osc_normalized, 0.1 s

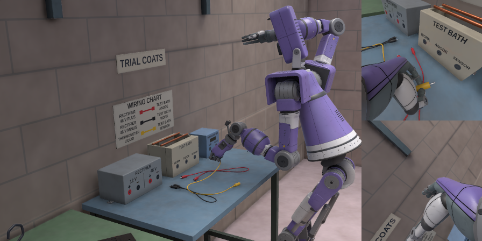R 389 -89 681, 77 61 -17, 61 -79 -6, 96, tips 15 -12 123, 21 106 124, 4 106 125, -13 107 122. L 446 160 71, 39 -46 -80, -42 -86 29, 1, tips 18 -35 106, 19 -57 107, 6 -46 63, -10 -43 56. Base. Camera -605 1983 784, 56 -80 -23, -83 -56 -5

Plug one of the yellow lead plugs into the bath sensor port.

[0.000, 0.000, 0.000, 0.000, 0.000, 0.000, -1.00, 0.000, 0.000, 0.000, 0.000, 0.000, 0.000, 0.000, 0.000, 0.000, 0.000, 0.000, 0.000, 0.066, -0.028, -0.035, -0.001, 0.081, 0.129, 1.00, 0.000, 0.000, 0.000, 0.000, 0.000, 0.000, 0.000, 0.000, 0.000, 0.000, 0.000, 0.000, 0.000, 0.000, 0.000]
